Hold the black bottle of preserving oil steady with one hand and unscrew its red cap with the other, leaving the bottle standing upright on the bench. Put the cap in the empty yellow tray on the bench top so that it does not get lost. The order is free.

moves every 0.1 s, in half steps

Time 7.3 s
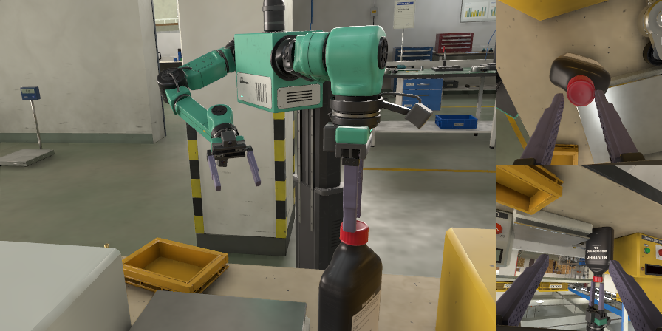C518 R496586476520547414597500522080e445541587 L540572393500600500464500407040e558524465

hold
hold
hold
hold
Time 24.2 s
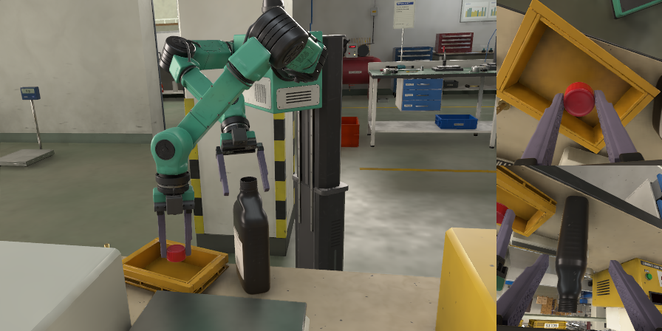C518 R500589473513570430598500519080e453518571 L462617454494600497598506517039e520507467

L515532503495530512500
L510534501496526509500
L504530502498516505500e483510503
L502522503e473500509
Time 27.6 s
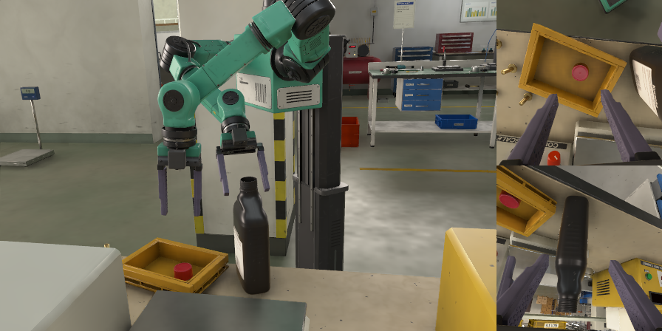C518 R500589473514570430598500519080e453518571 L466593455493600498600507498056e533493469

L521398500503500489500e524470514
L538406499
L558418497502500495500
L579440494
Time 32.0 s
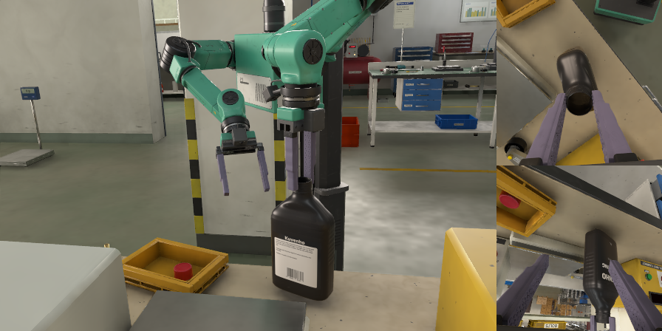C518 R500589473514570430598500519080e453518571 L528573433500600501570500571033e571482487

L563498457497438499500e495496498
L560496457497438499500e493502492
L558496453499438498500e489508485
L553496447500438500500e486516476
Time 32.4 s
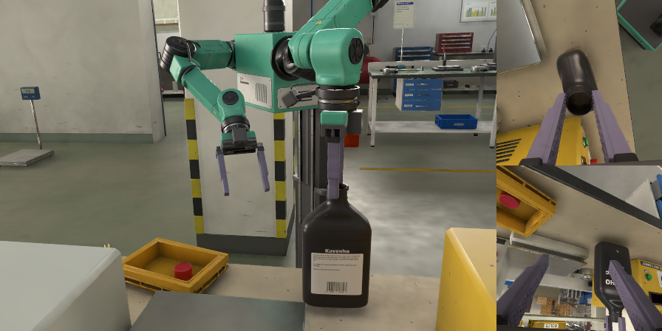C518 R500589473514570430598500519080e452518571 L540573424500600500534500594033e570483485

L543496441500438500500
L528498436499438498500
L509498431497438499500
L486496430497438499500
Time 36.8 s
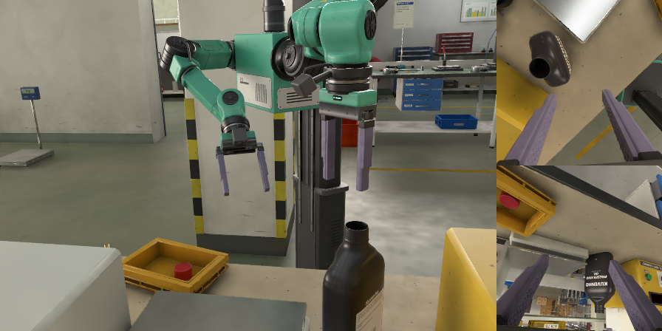C518 R500589473514571431598500519080e453518571 L541564411500600500443500582060e565485480

hold
hold
hold
hold
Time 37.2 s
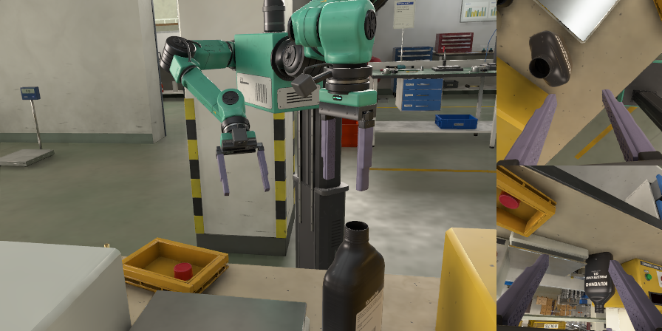C518 R500589473514571431598500519080e453518571 L541563411500600500443500582060e565485480

hold
hold
hold
hold
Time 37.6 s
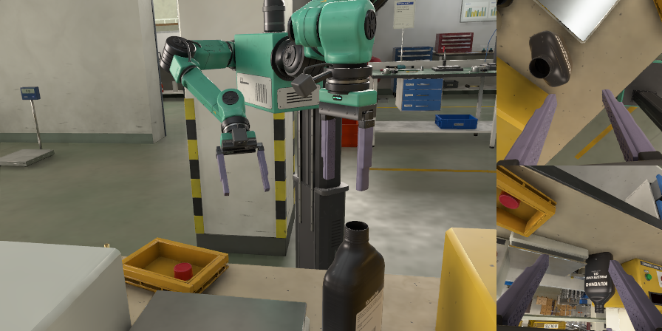C518 R500589473514571431598500519080e453518571 L541563411500600500443500582060e565485480

done
